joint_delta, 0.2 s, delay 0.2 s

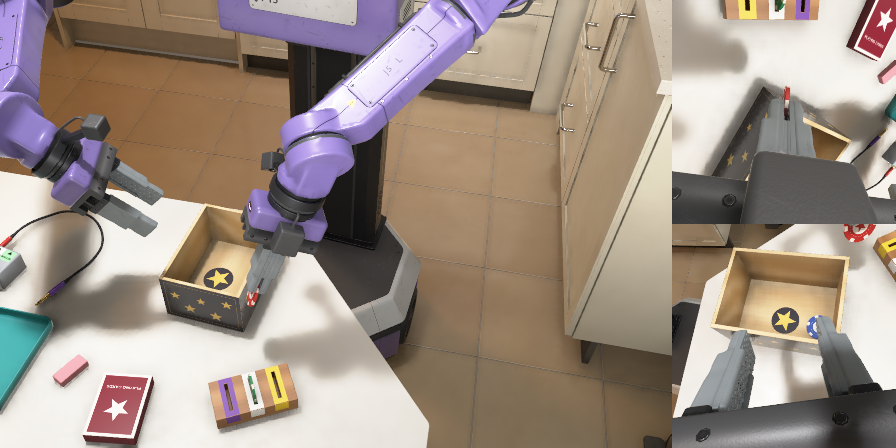R joints 97 23 73 53 121 93 -117, 602 -57 162, -24 67 -71, 94 35 1, 52. L joints 121 23 40 82 -37 -44 72, 642 119 124, 32 -29 -90, 38 -83 40, 2. Torso joints 689. Camera 1180 387 828, -67 -20 -71, -30 95 2

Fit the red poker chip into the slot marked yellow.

R501498499497499503499500 L448330406287514370606498
